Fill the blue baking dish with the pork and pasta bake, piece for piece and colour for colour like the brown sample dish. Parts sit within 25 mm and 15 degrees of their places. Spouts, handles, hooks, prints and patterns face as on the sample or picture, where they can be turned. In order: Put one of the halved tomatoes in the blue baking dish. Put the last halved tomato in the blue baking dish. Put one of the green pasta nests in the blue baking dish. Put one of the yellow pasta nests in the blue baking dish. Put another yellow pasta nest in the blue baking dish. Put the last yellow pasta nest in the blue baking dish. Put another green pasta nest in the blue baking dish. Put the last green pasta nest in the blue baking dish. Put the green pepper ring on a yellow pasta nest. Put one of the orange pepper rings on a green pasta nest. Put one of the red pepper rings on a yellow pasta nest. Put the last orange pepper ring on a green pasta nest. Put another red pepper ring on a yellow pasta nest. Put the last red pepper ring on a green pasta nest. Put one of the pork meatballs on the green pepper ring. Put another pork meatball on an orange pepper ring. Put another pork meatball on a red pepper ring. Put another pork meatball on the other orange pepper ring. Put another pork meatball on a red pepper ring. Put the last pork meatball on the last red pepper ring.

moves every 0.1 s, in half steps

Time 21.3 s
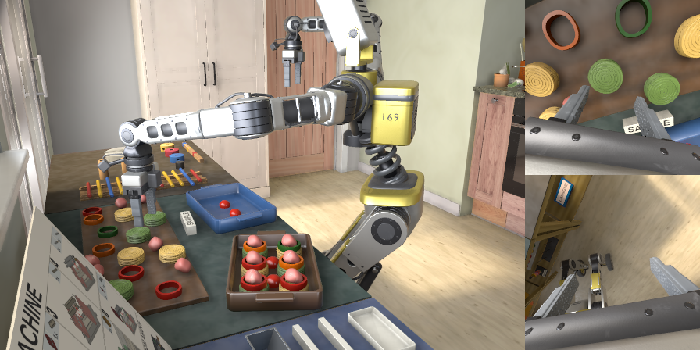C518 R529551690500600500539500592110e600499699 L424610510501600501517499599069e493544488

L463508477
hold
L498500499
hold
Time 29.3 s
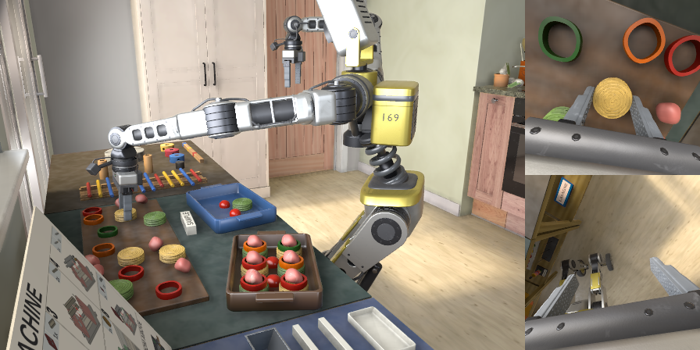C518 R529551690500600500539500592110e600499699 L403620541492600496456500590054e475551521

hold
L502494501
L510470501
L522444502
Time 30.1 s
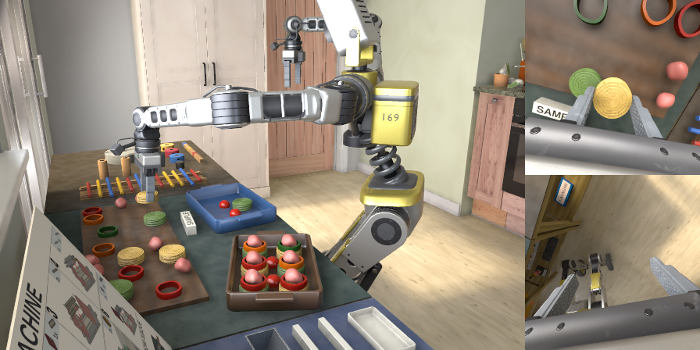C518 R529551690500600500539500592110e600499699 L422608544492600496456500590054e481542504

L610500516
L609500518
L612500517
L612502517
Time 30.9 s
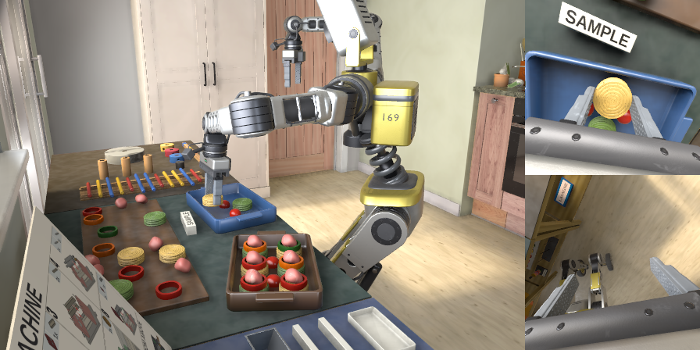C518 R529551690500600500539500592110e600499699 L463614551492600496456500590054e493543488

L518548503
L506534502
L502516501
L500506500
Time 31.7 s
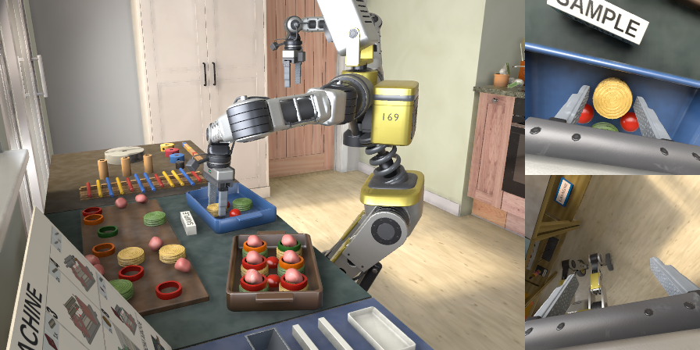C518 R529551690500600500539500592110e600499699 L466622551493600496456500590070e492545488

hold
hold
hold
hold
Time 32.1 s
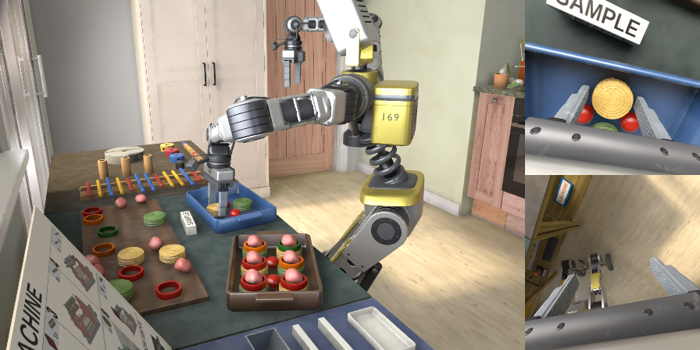C518 R529551690500600500539500592110e600499699 L466622551492600496456500590070e492545488

L495470494
L490444485500496500500
L478438460501486498500
L464450437503478497500
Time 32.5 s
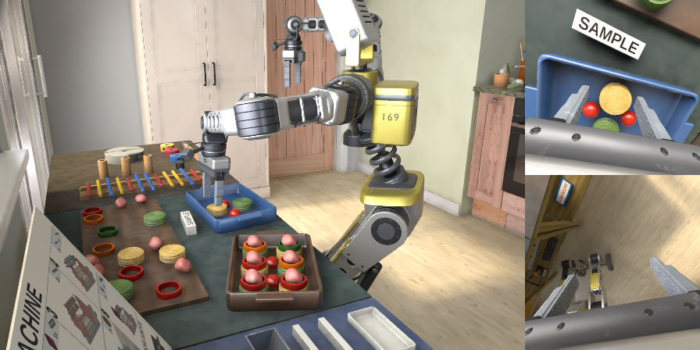C518 R529551690500600500539500592110e600499699 L462611545493600496450500586070e496543485

L452470421504474495500
L450490414504472495500
L450498414504472495500
L451500412504474495500
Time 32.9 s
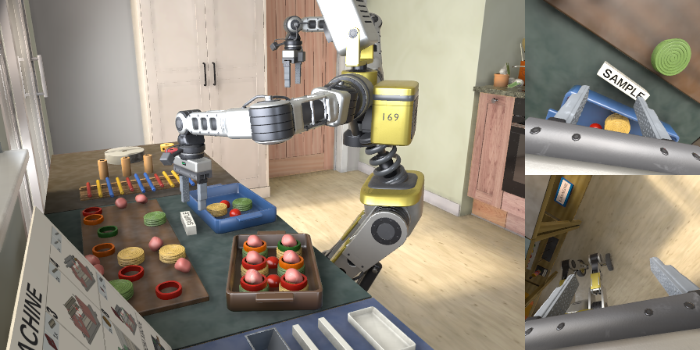C518 R529551690500600500539500592110e600499699 L452608527498600499433500574070e504544478

L448500414504474495500
L448502414503472497500
L448500414503472497500
L450500414503474497500
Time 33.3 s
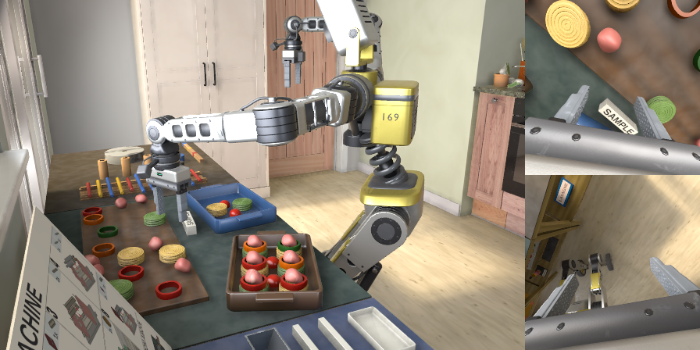C518 R529551690500600500539500592110e600499699 L441608508501600502419500559070e505545477

L450500414503474497500
Re500502500 L448500414505474497500e478492517
L448498414505474497500
L448498416504474499500
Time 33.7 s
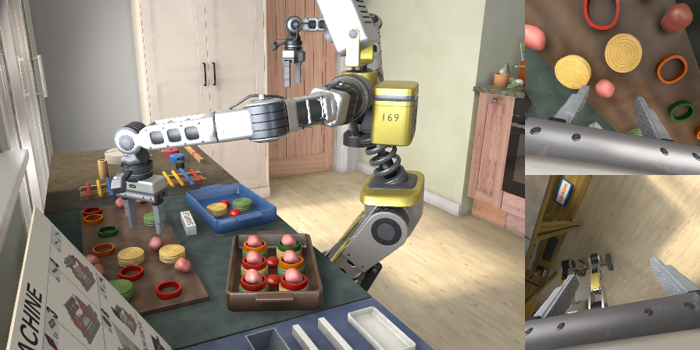C518 R529551690500600500539500592110e600499699 L430608490503600507410500543070e501544481

L459510427502478499500
L466518444502484501500
L480514469
hold
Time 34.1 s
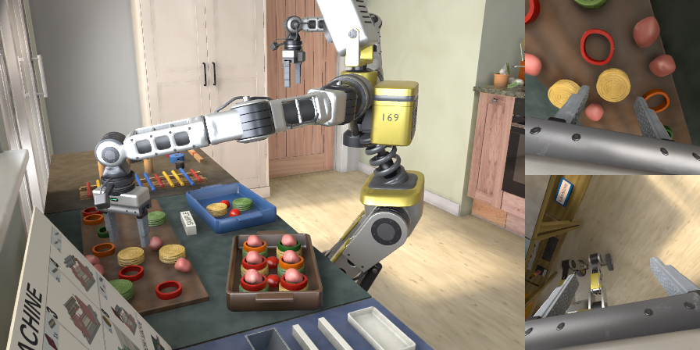C518 R529551690500600500539500592110e600499699 L425611480503600509406500534070e493545487

hold
hold
L500528500500498500497
L500552500500498500496
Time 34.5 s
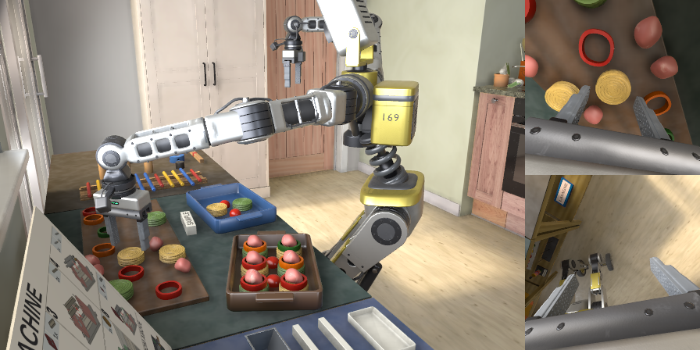C518 R529551690500600500539500592110e600499699 L424613480502600508406499533068e493546488

L499548498
L498526499500500500497
L500510500
L500502500500502500497
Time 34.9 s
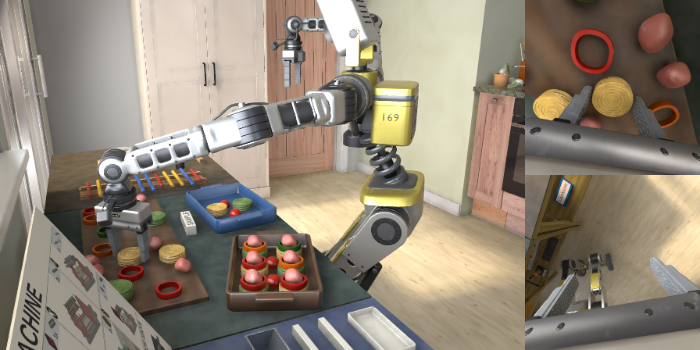C518 R529551690500600500539500592110e600499699 L424620480503600508406500533063e492549489

L500500500
L500500500500500500497
hold
L500500500500500500497
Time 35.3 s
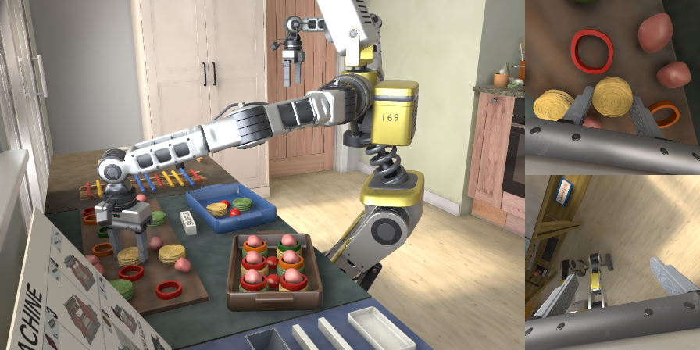C518 R529551690500600500539500592110e600499699 L424620480503600508406500534056e492549489

hold
hold
L504468507500500500497
L511440520
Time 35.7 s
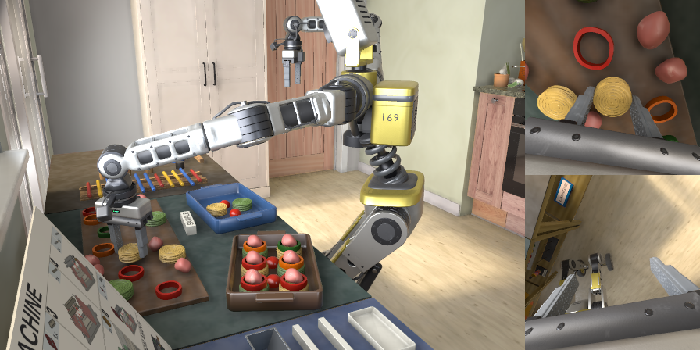C518 R529551690500600500539500592110e600499699 L425615481503600508406500534053e493548488

L524436545
L538450570
L545470588
L551488596
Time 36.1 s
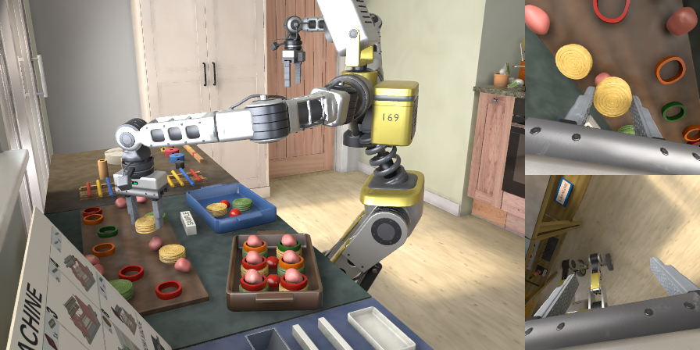C518 R529551690500600500539500592110e600499699 L433606496502600508406500534053e501544480

L553498601
L553500601
L551500601
L551502601
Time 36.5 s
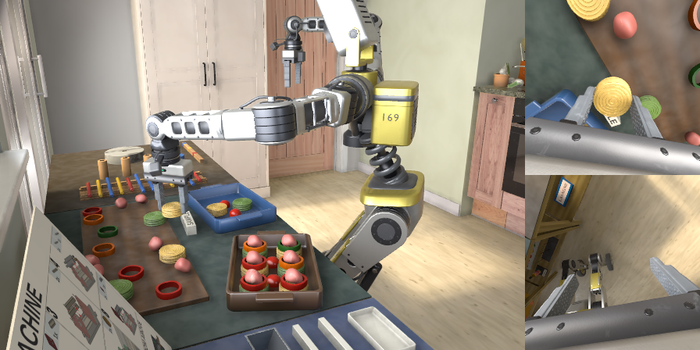C518 R529551690500600500539500592110e600499699 L444606518502600508406499534053e505544478

L553502601e488492511
L553500601e483490516
L551500601e472490523
L552502599
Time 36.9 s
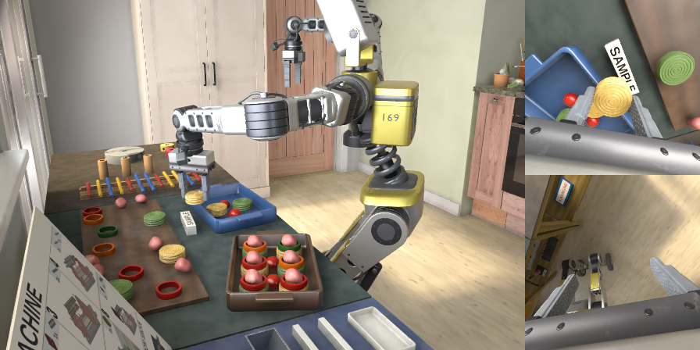C518 R529551690500600500539500592110e600499699 L455606540503600508406500534053e501543480

L551500601
L551500601
L554500599
L552504599e452486557
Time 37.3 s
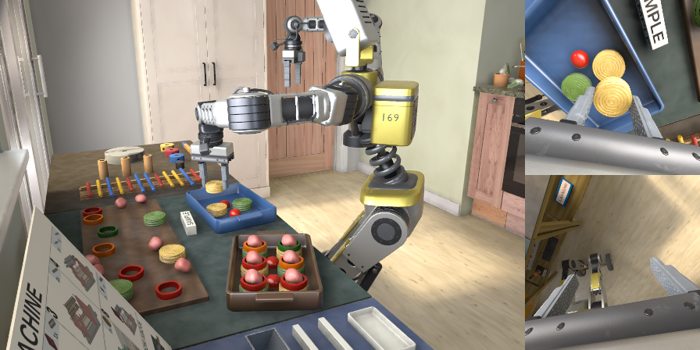C518 R529551690500600500539500592110e600499699 L466607562503600508406500534053e492541489

L549520594
L545538586
L532554560
L516560532
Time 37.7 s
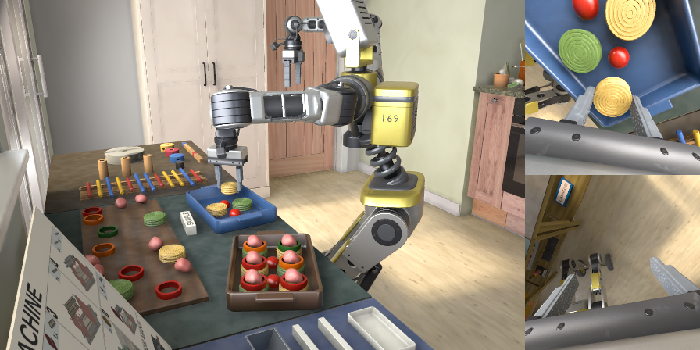C518 R529551690500600500539500592110e600500699 L474616577503600508406500534053e482542503

L505548510
L501530502
L500514500
hold
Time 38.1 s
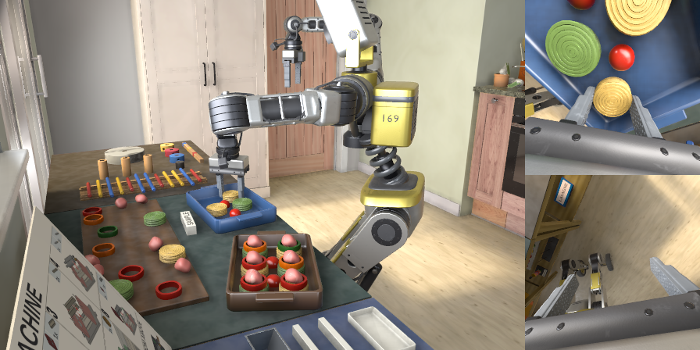C518 R529551690500600500539500592110e600500699 L474621578503600508406500534053e481545505

hold
L498500499500500500516
hold
L500500500
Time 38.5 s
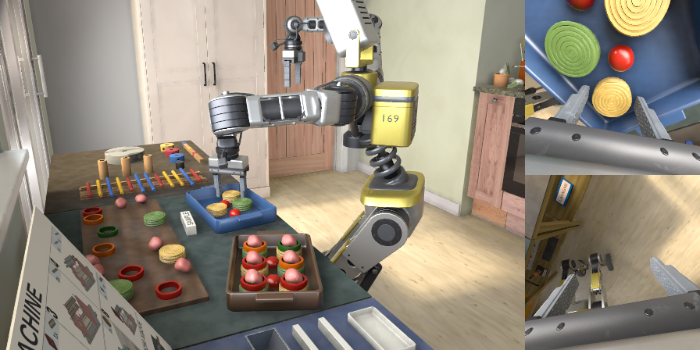C518 R529551690500600500539500592110e600500699 L474621578503600508406500534069e481545505

hold
hold
hold
L497470491500502500500
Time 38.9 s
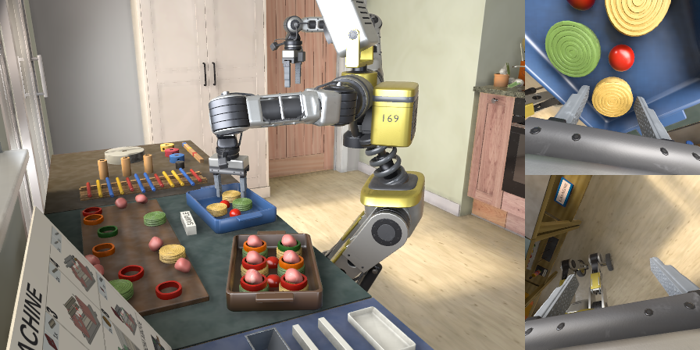C518 R529551690500600500539500592110e600500699 L474621578503600508406500534069e481545505

L494440479500508500500
L485436452502520499500
L478454425502532499500e545484432
L473474407502538499500
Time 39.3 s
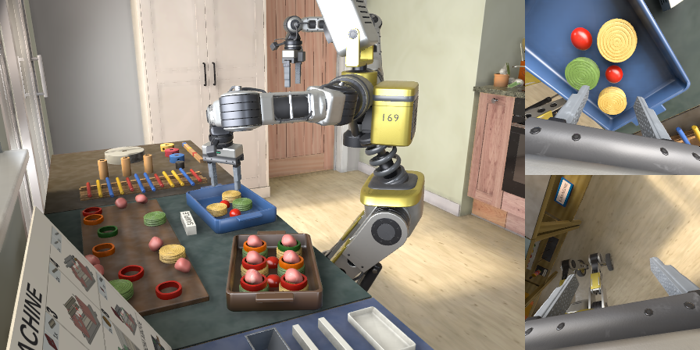C518 R529550690500600500539500592110e600499699 L471609566505599509413499550069e487541495

L471490400501538498500
L469498399501538498500
L469500399501540498500
L470500397501540498500
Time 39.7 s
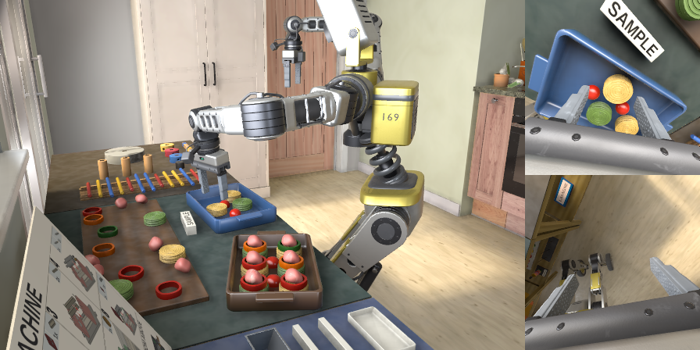C518 R529551690500600500539500592110e600499699 L465608544509599508431500572069e500543482

L470500397501540498500
L471500400501540498500
L471502400501540498500
L469500399501540498500
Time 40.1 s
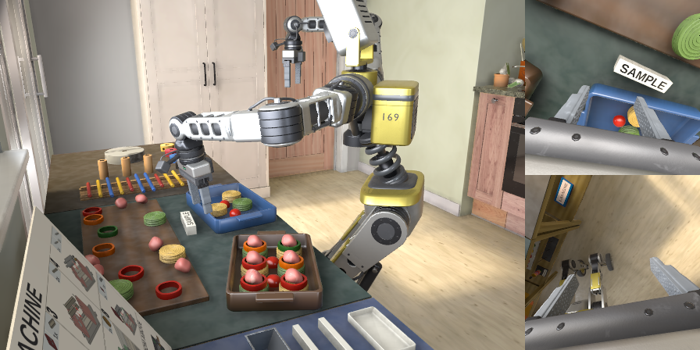C518 R529551690500600500539500592110e600499699 L459608524512599507451500587069e508545475

L469500399501540498500
L469500399501540498500
L470500397501540498500
L470500397501538498500
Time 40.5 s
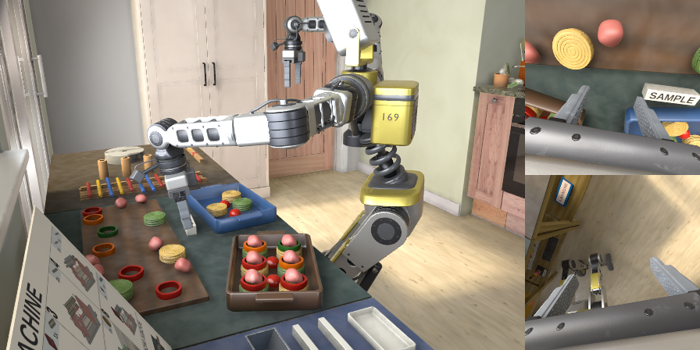C518 R529551690500600500539500592110e600499699 L452608499516599504482499598069e511545474

L471502402499538498500
L475510415498532499500
L480516434498524499500
L488512463
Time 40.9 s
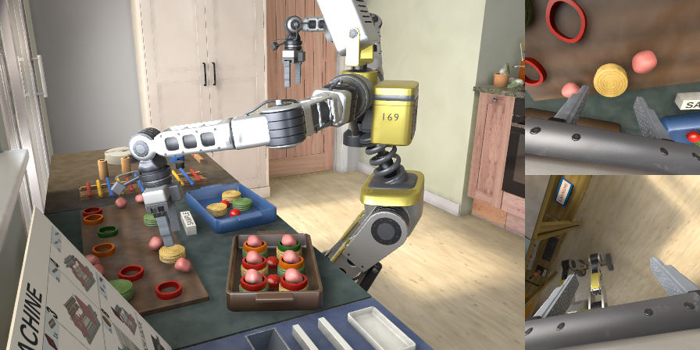C518 R529551690500600500539500592110e600499699 L448610483518598500502500600069e509546475

hold
hold
hold
L500528500500500500497
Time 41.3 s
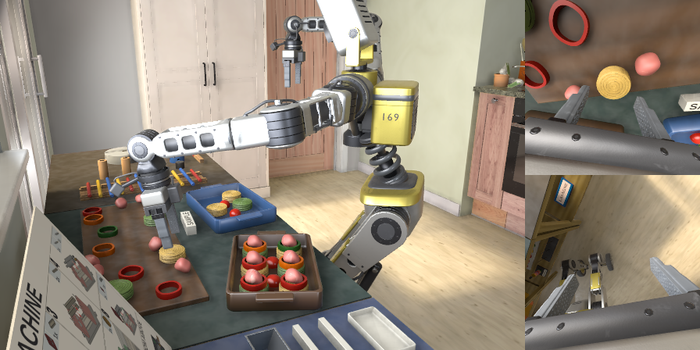C518 R529551690500600500539500592110e600499699 L447611482517598499503500600068e509546475

L500552500500500500496
L500548500500500500497
L499526502
L499510502500500500497
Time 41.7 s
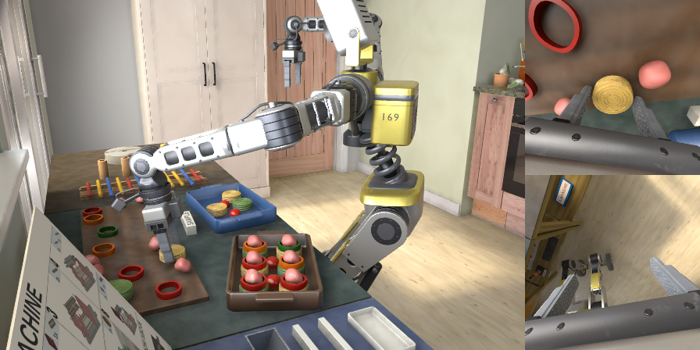C518 R529551690500600500539500592110e600499699 L448620482518598499503500600060e507547476

hold
L500500500500500500497
hold
L501500498500500500497
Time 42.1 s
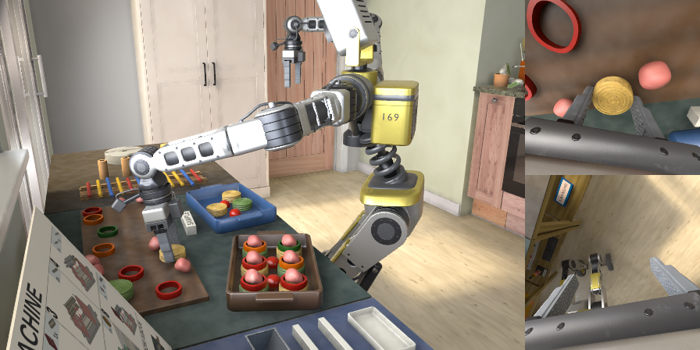C518 R529551690500600500539500592110e600499699 L447620482518598499503500600056e507547476

hold
hold
L500500500500500500497
L499494502
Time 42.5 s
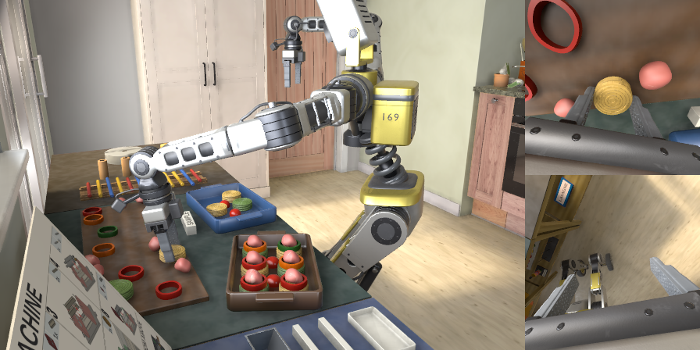C518 R529551690500600500539500592110e600499699 L448620482518598499503500600053e507547476

L503470505
L511446514500502500500
L527440535500506500500
L544448557500508500500
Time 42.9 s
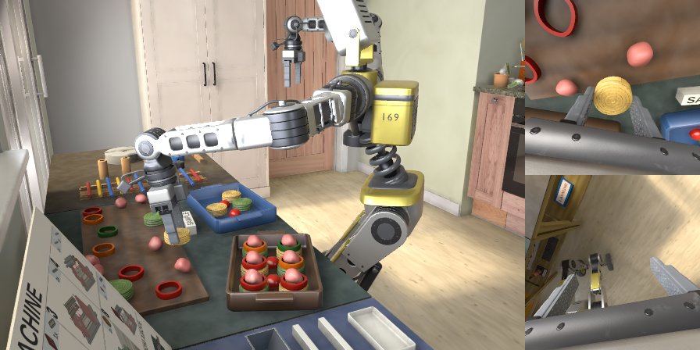C518 R529551690500600500539500592110e600499699 L451609488517598499505500600053e511546474

L554468570500510500500
L558486578500510500500
L562496581500510500500
L563500581502510499500
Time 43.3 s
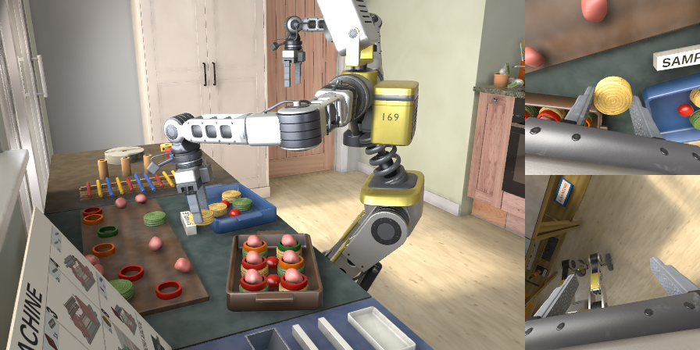C518 R529551690500600500539500592110e600499699 L464606504516599497513501599053e517546471

L563502581502510499500
L562502581501510498500
L562500581501510498500
L562502581502510499500
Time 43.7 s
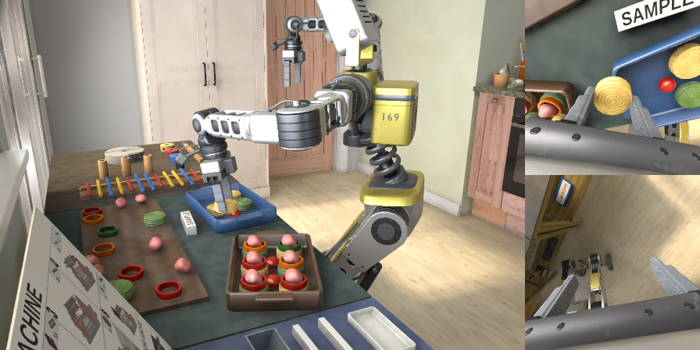C518 R529551690500600500539500592110e600499699 L477606522517599496520501598053e517546471

L562504581502510499500
L562510581500510500500
L558526573500510500500
Re500500500 L550544563501510498500e454502528
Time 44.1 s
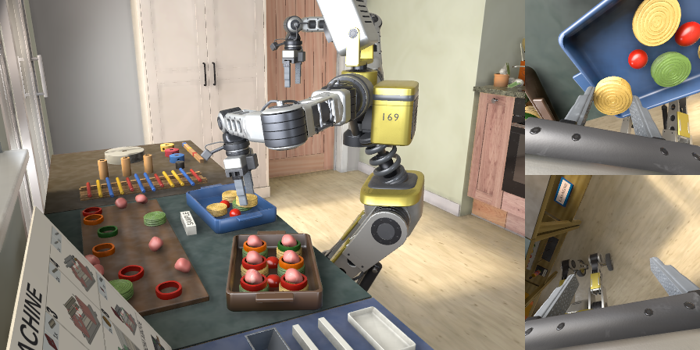C518 R529551690500600500539500592110e600499699 L490610538516599495528501596053e510546475

L533554543501508498500
L515554521
L507544506
L501526502
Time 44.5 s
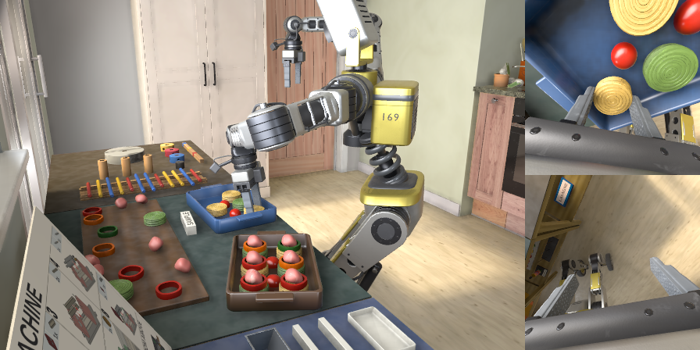C518 R529551690500600500539500592110e600499699 L493620543517598494530501595053e503547479

L500512500
hold
hold
L500500500500500500516
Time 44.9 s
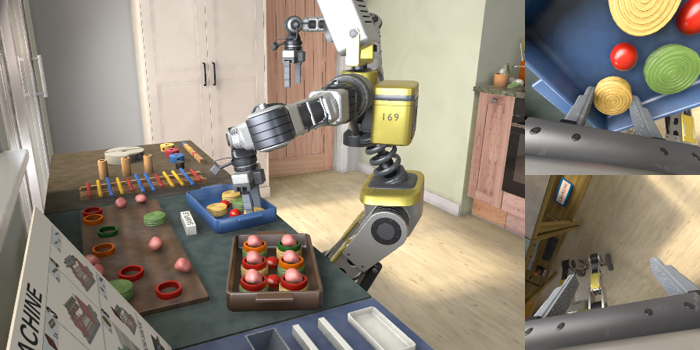C518 R529551690500600500539500592110e600499699 L493621543517598494530500595053e503548479

hold
hold
hold
hold
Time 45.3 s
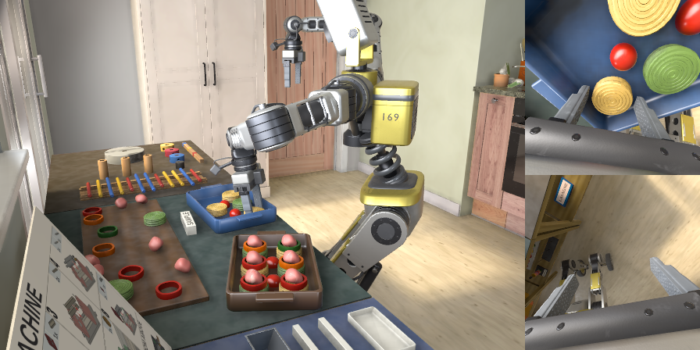C518 R529551690500600500539500592110e600499699 L493621543517598494530500595069e503548479

hold
L490472497502500501500
L474446496501500502500
L445444494502500507500
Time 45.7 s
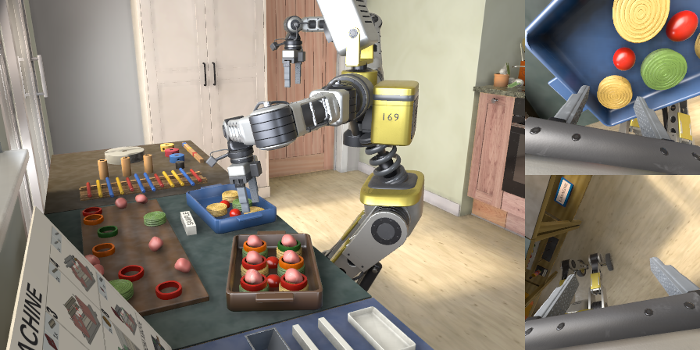C518 R529551690500600500539500592110e600499699 L489614542515599495531500595069e504547478

L415460490503500509500
L398478486503500511500
L393494487503500511500
L393500489503500511500
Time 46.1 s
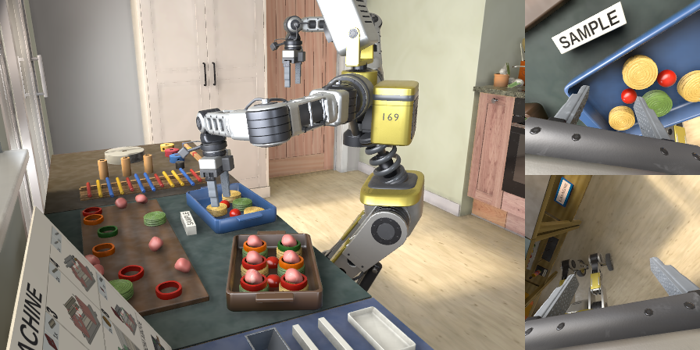C518 R529551690500600500539500592110e600499699 L467610539507600498530500595069e502546479

L391502487505500512500e473494519
L391502487504500514500e470494523
L391500487502500513500e469496526
L391500488502500513500e469500533
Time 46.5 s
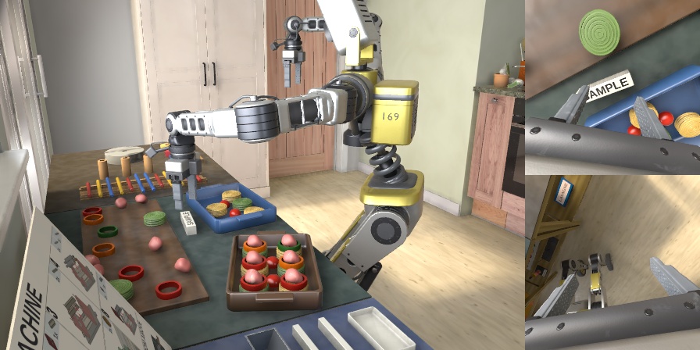C518 R529551690500600500539500592110e600499699 L447610536500600500530500595069e496545485

L393500489504500514500e467498534
L407504489503500511500
L426506490502500509500
L458508494
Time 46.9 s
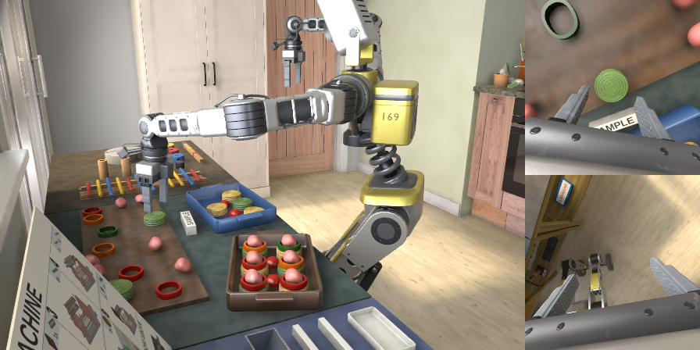C518 R529551690500600500539500592110e600499699 L427610534493600502530500595069e490545492

L486504498501500502500
hold
hold
L499526502500500500497
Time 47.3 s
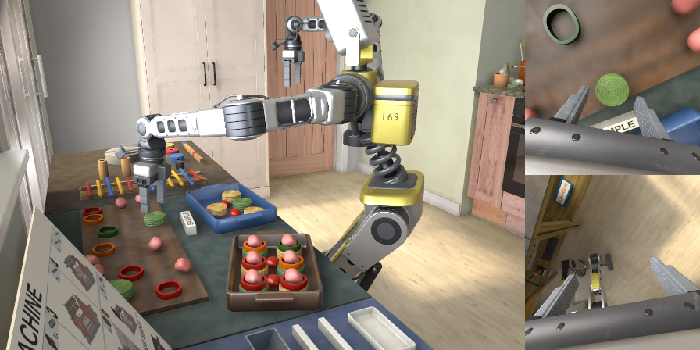C518 R529551690500600500539500592110e600499699 L425611533492600503530500595068e489545492

L499550502
L500548500500500500497
L500526500
L500510500499500502497
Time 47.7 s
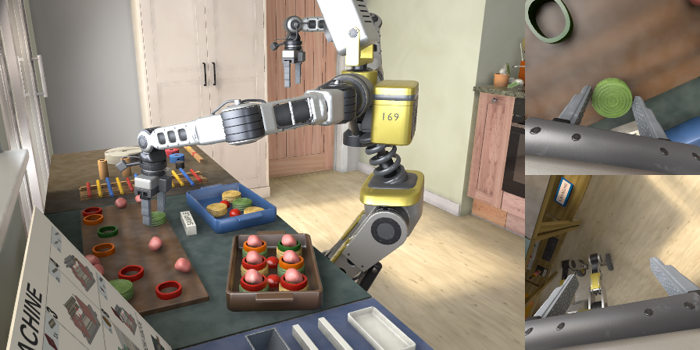C518 R529551690500600500539500592110e600499699 L425619534492600503530500595060e488548493

hold
L502500501500500500497
hold
L500500500500500500497
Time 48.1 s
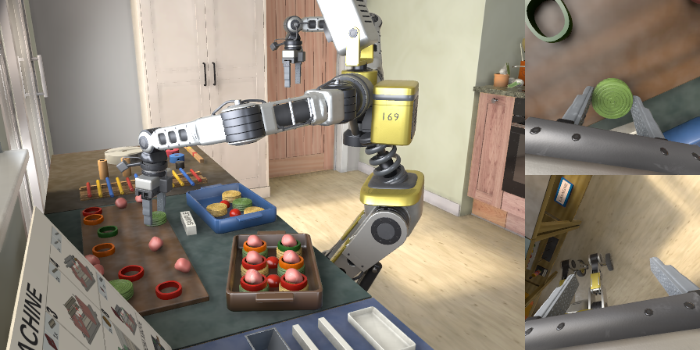C518 R529551690500600500539500592110e600499699 L425620534491600503530500595056e488548493

hold
hold
L500500500500500500497
L501494502
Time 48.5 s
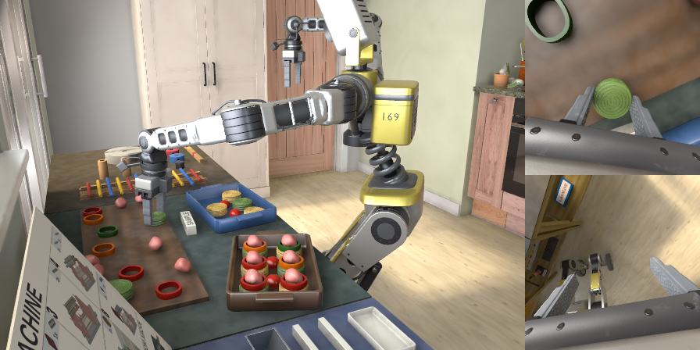C518 R529551690500600500539500592110e600499699 L425620534491600503530500595053e488548493

L507470506
L514444515
L533440537
L553454562
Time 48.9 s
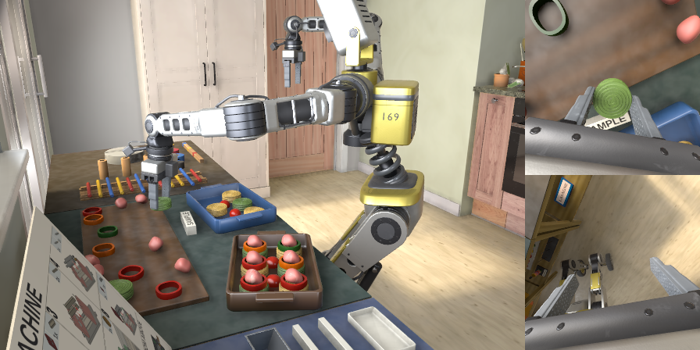C518 R529551690500600500539500592110e600499699 L430609540491600503530500595053e490545492

L566474574
L569490577e492490512
L570500579e486490519
L572506580
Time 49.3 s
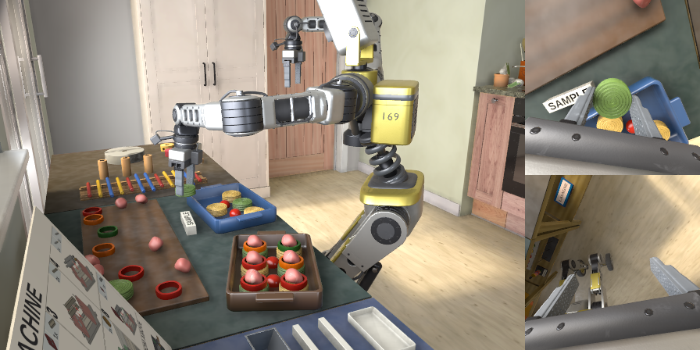C518 R529551690500600500539500592110e600499699 L445607557491600503530500595053e488543493

L569520577
L561538568
L541552545
L519556520
